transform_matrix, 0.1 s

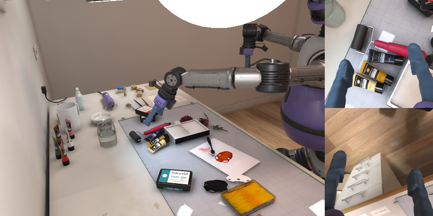R 370 -90 160, 0 0 -100, 0 100 0, 100. L 684 480 100, 52 -6 -85, -12 -99 0, 90. Camera 278 1313 543, 37 -84 -40, -92 -38 -6
right matrix: -1.000 -0.001 -0.001 0.370 -0.001 1.000 0.001 -0.090 0.001 0.001 -1.000 0.160; gripper: 0.100
left matrix: 0.848 -0.120 0.517 0.684 -0.105 -0.993 -0.060 0.480 0.520 -0.003 -0.854 0.100; gripper: 0.090

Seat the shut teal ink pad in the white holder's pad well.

right matrix: -1.000 -0.001 0.000 0.370 -0.001 1.000 0.000 -0.090 0.000 0.000 -1.000 0.160
left matrix: 0.877 -0.069 0.475 0.653 -0.062 -0.998 -0.030 0.524 0.476 -0.003 -0.879 0.099
